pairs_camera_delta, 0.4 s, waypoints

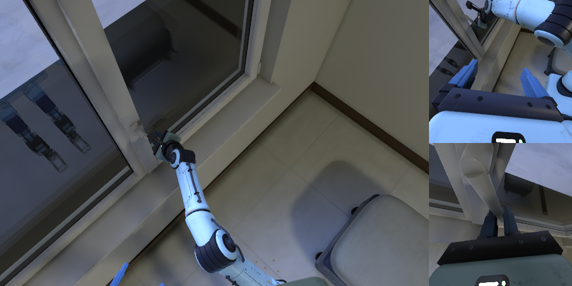R -210 -20 1214, -50 -32 80, 47 -88 -6, 18. L -183 343 833, 21 -47 86, 86 51 7, 94. Camera 2169, 0 -43 -90

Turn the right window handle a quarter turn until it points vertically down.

R: position x=-39 y=+33 z=-3 rotation rx=-17.1 ry=-14.9 rz=+5.4 grip=-18 | L: position x=-3 y=+0 z=+1 rotation rx=+0.0 ry=+0.1 rz=-0.1
